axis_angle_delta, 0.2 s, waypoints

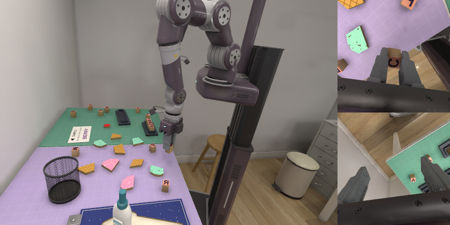R 311 -160 1131, 0 0 -100, 0 100 0, 94. L 217 335 975, 0 -1 -100, -42 -91 1, 23. Base. Camera 151 966 1392, 12 -91 -39, -98 -18 11

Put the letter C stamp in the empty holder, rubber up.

right position: 0.0 0.0 0.0; rotation: 0.65 -0.76 -0.05 0.1
left position: 0.0 -0.1 1.7; rotation: -0.65 0.76 -0.09 0.2; gripper: 0.0
